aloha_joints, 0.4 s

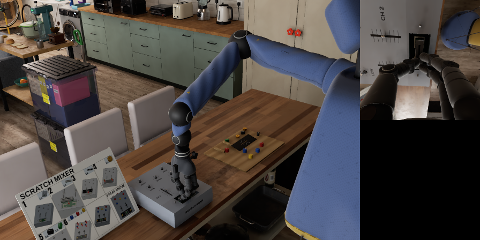R joints 99 8 -113 107 -67 2 9, 633 109 106, 0 -1 -100, -100 4 0, 0, tips 0 -11 176, 15 8 178, -15 8 178. Torso joints 873. Base. Camera -265 1044 1087, 62 -64 -45, -73 -68 -5
[1.722, 0.143, -1.974, 1.859, -1.172, 0.034, 0.159, 0.00, 0.000, -0.011, 0.176, 0.015, 0.008, 0.178, -0.015, 0.008, 0.178, 0.873, 0.000, 0.000, 0.000]

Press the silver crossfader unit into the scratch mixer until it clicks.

[1.722, 0.146, -1.975, 1.860, -1.172, 0.035, 0.157, 0.00, 0.000, -0.004, 0.174, 0.015, 0.003, 0.176, -0.015, 0.002, 0.176, 0.873, 0.000, 0.000, 0.000]
